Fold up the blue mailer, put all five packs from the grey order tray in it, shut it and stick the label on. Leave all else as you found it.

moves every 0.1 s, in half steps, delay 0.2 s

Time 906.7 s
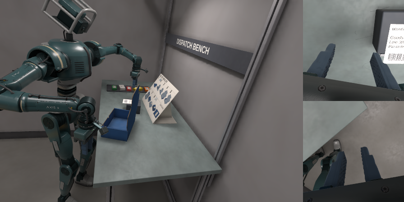C525 R451629391500600500477500403027e377570379 L482620586500600499479499402066e428559641

L459518591500532500500
L457518593500532500500e400538508
L456518591501534502500e410536501
L458518590501534502500e416528496
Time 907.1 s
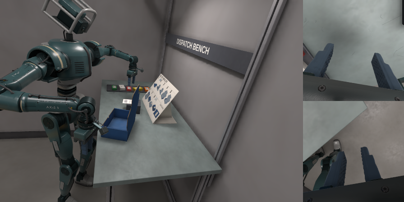C525 R451629391500600500477500403027e377570379 L472624608500600499453499412066e406567645

L458518590501534502500e424516492
L458518590500534500500e429514489
L459516591502532499500e438508487
L459518591502532499500e448504487
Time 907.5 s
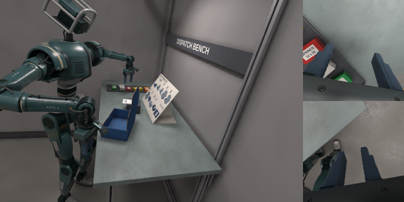C525 R451629391500600500477500403027e377570379 L463628628500600499433499426066e389572644

L459518591500534500500e458506487
L456518591500534500500e463504488
L456516591500534500500e470500490
L459516589503532500500e480498493
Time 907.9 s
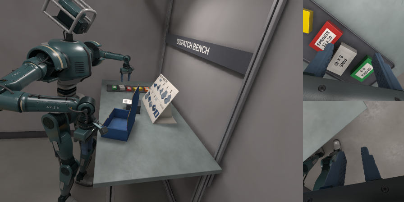C525 R451629391500600500477500403027e377570379 L454632648500600499417500445066e379573641

L465514577503528500500e486498495
L472512559500522500500
L485506534500512500500
L496502511
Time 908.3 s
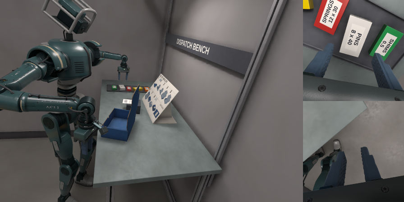C525 R451629391500600500477500403027e377570379 L446635665500600499407500463066e376573640

hold
hold
L500500500
hold
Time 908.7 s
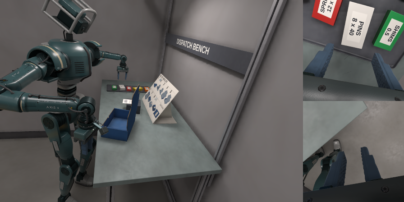C525 R451629391500600500477500403027e377570379 L446635666500600500407500465066e376572640

L504512492
L507534477500502500500
L510558470
L509576476e514516502
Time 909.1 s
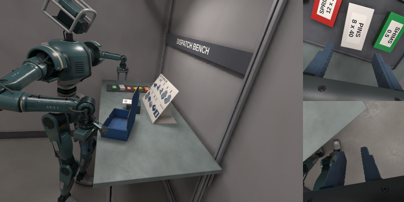C525 R451629391500600500477500403027e377570379 L446640663500600500406500465066e376573640

L505574484e513522500
L502558493
L500534497
L500514500
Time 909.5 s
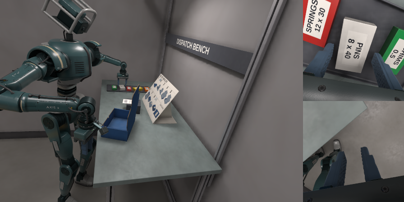C525 R451629391500600500477500403027e377570379 L448655660500600500406500465066e379576640

hold
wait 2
L500500500500500500492
hold
L500500500500500500492
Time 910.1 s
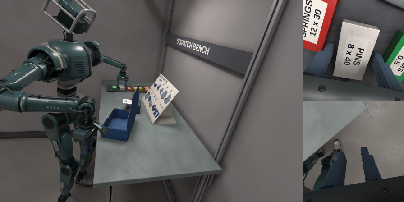C525 R451629391500600500477500403027e377570379 L448655660500600500406500465061e379576640

hold
L500500500500500500492
hold
hold
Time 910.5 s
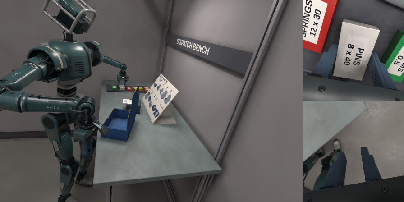C525 R451629391500600500477500403027e377570379 L448656660500600500406500465052e379576640

hold
L500488500500500500492
L500466500
L500436500
L502408499e482486496
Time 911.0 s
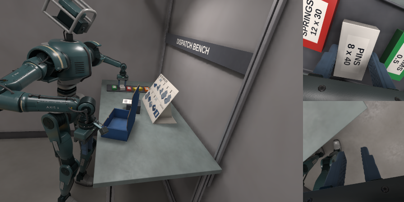C525 R451629391500600500477500403027e377570379 L447653660500600500406500465052e378575640

L503396490500498500500e485488496
L506398475500496500500e489486498
L510416450500490500500e494490499
L515442421500486500500e500496500
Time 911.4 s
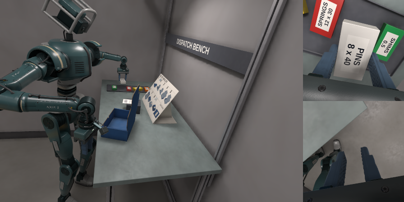C525 R451629391500600500477500403027e377570379 L448632658500600500407500464052e375572640

L518468401500482500500e507498502
L521488391500480500500e515500506
L519498390498480501500e527502509
L521500389498482501500e535500513
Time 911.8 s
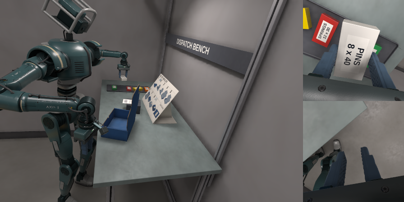C525 R451629391500600500477500403027e377570379 L451624638500600501412501452052e376571640

L521498389499480498500e548496514
L521498389499480498500e559496515
L519500390498480501500e572490518
L519500390498480501500e592480515
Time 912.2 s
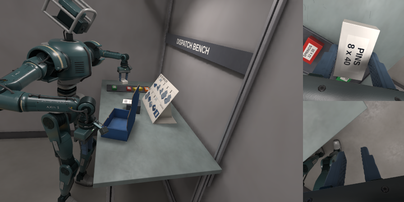C525 R451629391500600500477500403027e377570379 L456624611500600501421501439052e386571643

L521498389500480500500e605474513
L521498389499482498500
L522498390499482498500
L521500391498480501500
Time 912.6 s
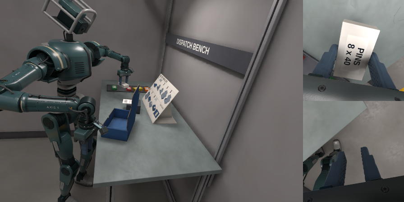C525 R451629391500600500477500403027e377571379 L460624588500600501431501428052e408566645

L521500389498480501500e643456457
L521500389500480500500e644454441
L521500389499480498500e634458426
L519500390499480498500e622468410
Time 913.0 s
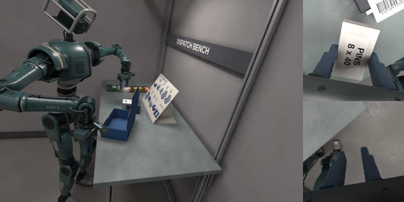C525 R451629391500600500477500403027e377570379 L464624567500600501441500419052e439556636

L518502388499480498500e610476404
L518504388497480500500e596484395
L518504388497480500500e582490390
L517506389500480500500e571498388
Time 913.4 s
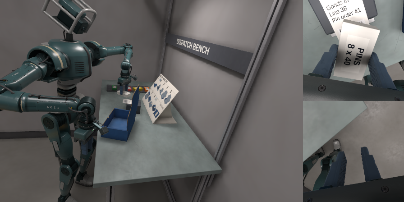C525 R451629391500600500477500403027e377570379 L468625540500600500455500411052e463551616

L517506387499482498500e558502388
L517508387499482498500e547506389
L515508388499480498500e535506388
L514508386499480498500e526508392
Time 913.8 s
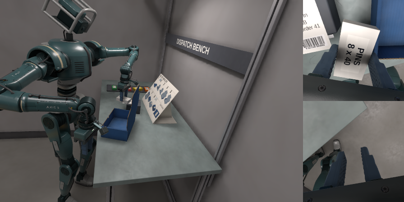C525 R451629391500600500477500403027e377570380 L470627517500600501468501405052e476551591

L514508386497480500500e516512392
L514508389497480500500e508514391
L514508399499482498500e501512402
L510506414499486498500
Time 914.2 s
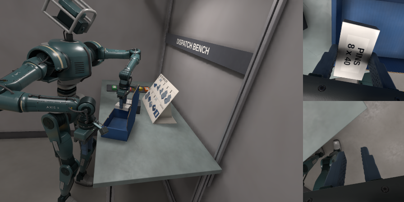C525 R451629391500600500477500403027e377570379 L473629493500600500483500402052e480554568

L509504443499490498500
L508500474
L505498494
hold
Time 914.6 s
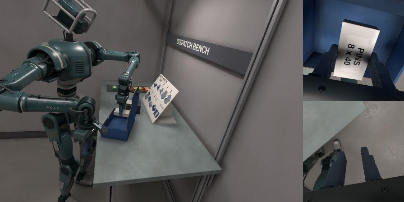C525 R451629390500600500477500403027e377570379 L474630483500600500489501401052e479556555

hold
hold
hold
L503498500
hold
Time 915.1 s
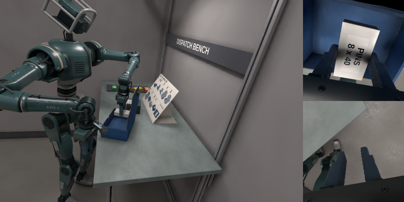C525 R451629391500600500477500403027e377570379 L474630483500600500488500401052e479556555

hold
hold
L496520498
L494546495500498500500
L494570495
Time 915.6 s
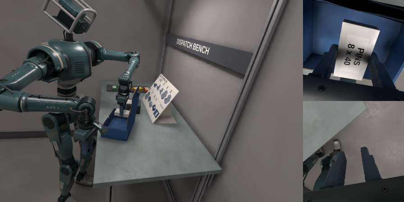C525 R451629391500600500477500403027e377570379 L474632483500600500488500401052e479557555

L498582497
L500576500e496540491
L500560500e496528491
L498542501
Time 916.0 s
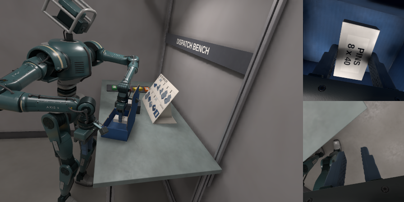C525 R451629391500600500477500403027e377570379 L473648482500600500489500401052e478567552

L497528500
L499512498
hold
hold
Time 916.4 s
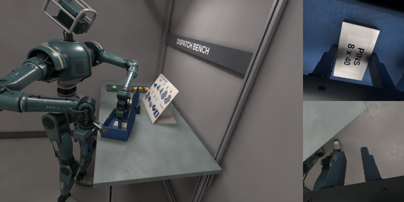C525 R451629391500600500477500403027e377570379 L473655482500600500489500401052e477570551

L501484502500500500514
L501462502500500500509
L500434500
L498418501e506452511
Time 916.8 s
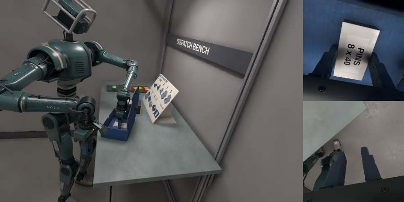C525 R451629391500600500477500403027e377570379 L473652482500600500489500401061e478568552

Re500498500 L502404509e505440519
L501404522500498500500e505440529
L500420550502494499500
L501442577502490496500
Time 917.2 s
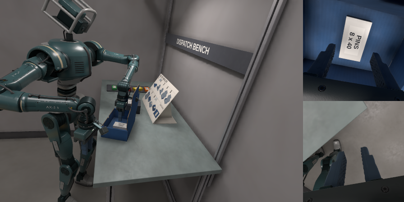C525 R451629391500600500477500403027e377570379 L473632484501600500490500401061e479556556

L503468596502488496500
L501490604504486495500
L501500607504486495500e488484600
L501500607502486493500e480484596
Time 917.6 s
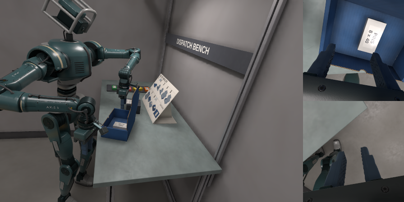C525 R451629391500600500477500403027e377570379 L474624500504600501497501400061e479550575

L501500607502486493500e473490596
L501500607504486495500e466496604
L501500607504486495500e457500603
L501500607504488495500e447500603
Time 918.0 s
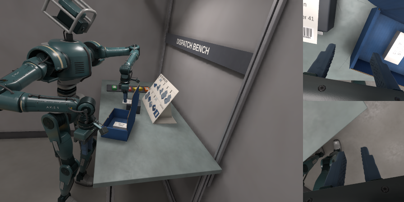C525 R451629391500600500477500403027e377570379 L474624527509600503509502400061e473548597

L501502607504488495500e438506600
L501500607504486495500e428512597
L501500607504486495500e417518596
L501500607502486493500e405522590
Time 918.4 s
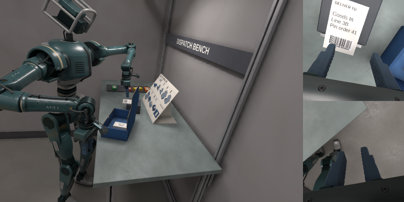C525 R451629391500600500477500403027e377570379 L475624550513599505519503402061e460550619

L501500607502486493500
L501498607504486495500
L501500607504486495500
L501500607502486493500
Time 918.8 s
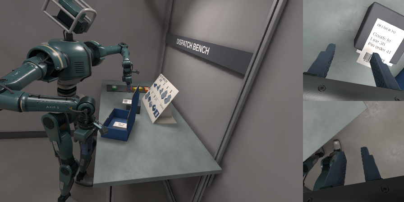C525 R451629391500600500477500403027e377570379 L475624570516598507528503404061e438556637

L501500607502486493500
L502500609504488495500e393544518
L502500609504488495500
L501500607502486493500
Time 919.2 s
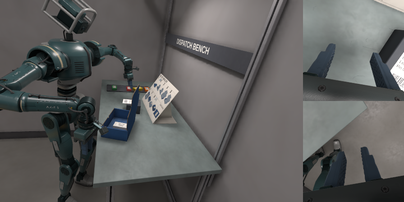C525 R451629391500600500477500403027e377570379 L475624594520597510537502407061e413565645

L501500607502486493500
L501500607504486495500e435524494
L501498607504486495500e448522492
L502498609502486493500e460518490
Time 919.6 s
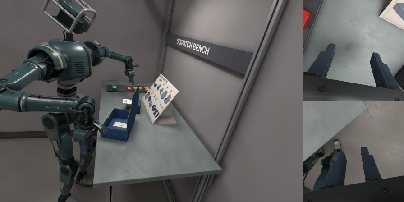C525 R451629391500600500477500403027e377570379 L476624617523596514546502411061e395572644

L502500609502486493500e467510493
L503502606502486493500e475508494
L499516598504488495500e484508495
L500536586504490495500
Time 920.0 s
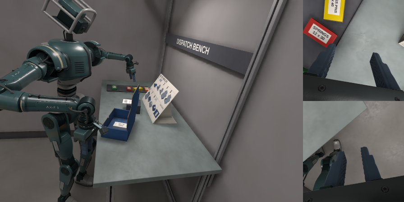C525 R451629391500600500477500403027e377570379 L476624644526595518556500417061e388575643

L500552553502492496500
L500554520
L501534502
L502512499
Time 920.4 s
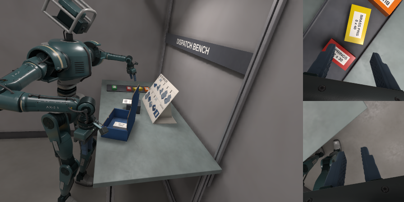C525 R451629391500600500477500403027e377570379 L476634656527594520561499421061e387575643

hold
hold
L517510509500500500515
L537524522e542496509
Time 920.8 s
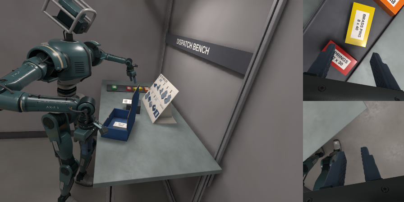C525 R451629391500600500477500403027e377570379 L477635656527594520561500421061e387575643

L556538530e563494510
L561548534e578478511
L545558526e574464509
L522564513e559458505
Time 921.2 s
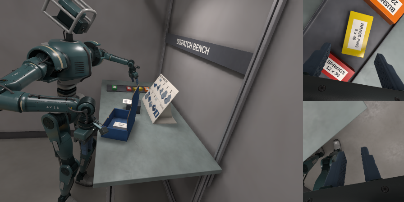C525 R451629391500600500477500403027e377570379 L486641661527594520561500421076e400572645

L505554504e547470502
L500540500e530482500
L500520500
hold
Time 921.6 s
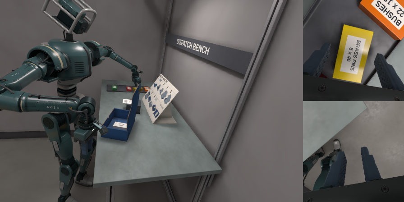C525 R451629391500600500477500403027e377570379 L490653664527594520561500421076e410566645

hold
hold
hold
L500500500500500500492
hold
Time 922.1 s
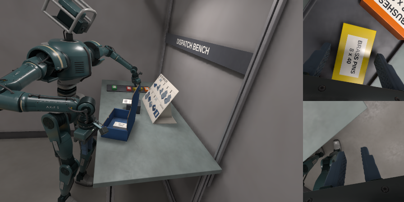C525 R451629391500600500477500403027e377570379 L490655664527594520561500421076e411565645

hold
L500500500500500500492
hold
L500500500500500500492
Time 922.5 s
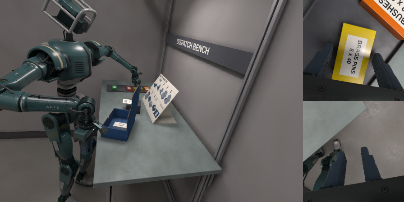C525 R451629391500600500477500403027e377570379 L490655664527594520561500421060e411565645

hold
L500500500500500500492
hold
hold
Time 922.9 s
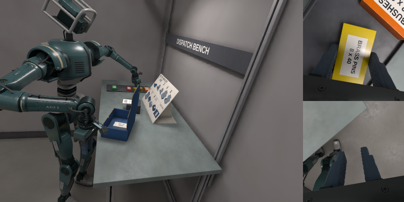C525 R451629391500600500477500403027e377570379 L490655664527594520561500421052e411565645

L500488500
L500466500e484498502
L502436499e472492503
L500408497e464498502
L502396489500502500500e463504501
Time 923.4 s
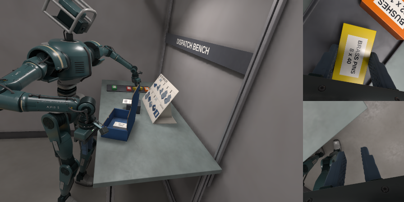C525 R451629391500600500477500403027e377570379 L490648664527594520561500421052e407565645

L501394474500504500500e467504500
L498414448500508500500e474502499
L495442418502510499500e482504499
L497468397502514499500e494502499
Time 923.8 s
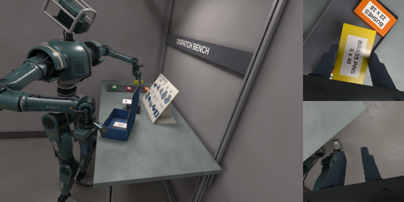C525 R451629391500600500477500403027e377570379 L489627658527594519558500419052e400565645

L495488388500516500500e504502499
L494496386498516501500
L494498386500514500500
L491500386500514500500
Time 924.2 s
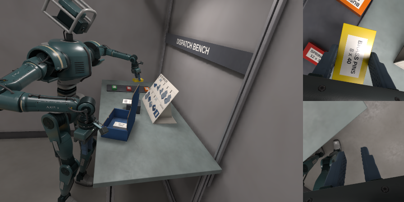C525 R451629391500600500477500403027e377570379 L488623635530594517549500413052e400565645

L493498385498516501500
L494498386497516500500
L492498388499514498500
L491498386500514500500
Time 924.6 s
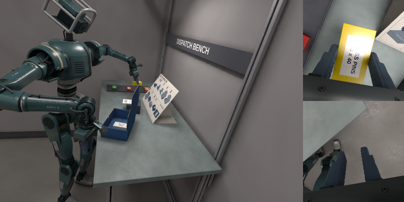C525 R451629391500600500477500403027e377570380 L487623610531594514539500408052e408563645

L491498386500516500500
L492498388500516500500
L494498389498516501500
Re500502500 L492498388498516501500e607484456
